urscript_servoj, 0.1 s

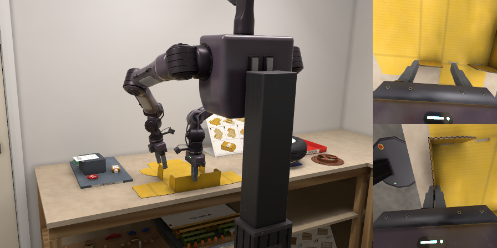R joints 68 7 -114 80 -60 -20 75, 383 9 61, 4 0 -100, 100 -3 4, 3. L joints 74 15 -115 54 -48 12 43, 566 93 87, 1 -22 -98, -100 3 -2, 72. Torso joints 945. Base. Camera -1006 746 664, 87 -44 -22, -44 -90 1
servoj([1.1781, 0.1171, -1.9880, 1.3958, -1.0390, -0.3465, 1.3060]) # right
rq_move(249) # right
servoj([1.2945, 0.2672, -2.0068, 0.9427, -0.8351, 0.2133, 0.7495]) # left
rq_move(87) # left
set_torso([0.945])
set_base([0.000, 0.000, 0.0000])

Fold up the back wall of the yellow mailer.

servoj([1.1741, 0.1143, -1.9901, 1.3872, -1.0366, -0.3447, 1.3034]) # right
rq_move(254) # right
servoj([1.2232, 0.1596, -2.0529, 0.7271, -0.8272, 0.2793, 0.6971]) # left
rq_move(31) # left
set_base([0.000, 0.000, 0.0001])
